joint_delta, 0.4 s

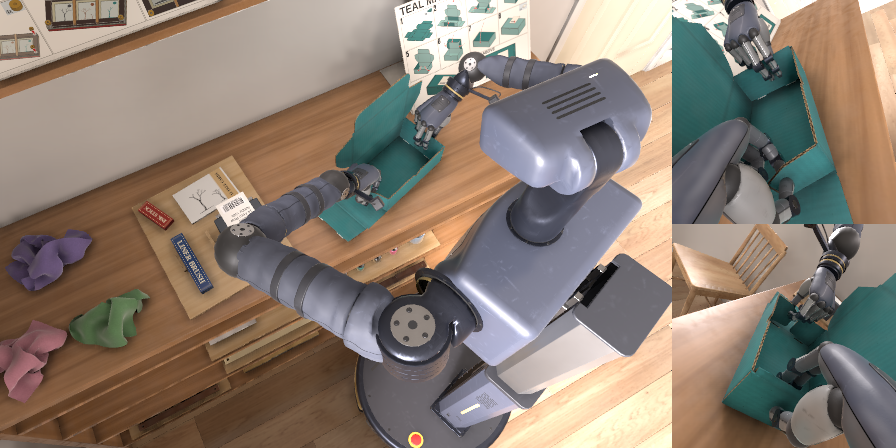R joints 19 66 -38 92 118 -64 -88, 418 -311 46, 2 21 -98, 9 97 21, 10, tips 15 35 123, 25 59 126, 6 61 125, -10 43 56, -22 42 52. L joints 80 16 -118 94 80 -19 7, 417 -91 31, -11 -10 -99, -22 97 -8, 0, tips 19 -35 107, 20 -49 107, 6 -45 63, -10 -43 56, -22 -42 51. Torso joints 776. Base. Camera 20 421 1171, 32 -31 -90, -71 -70 -1

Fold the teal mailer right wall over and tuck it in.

R472480533447583464419491t504527488i497484494m499486493r500500500l500500500 L496497497495515501487500t499488494i503513490m500500500r500500500l500500500 B500500500
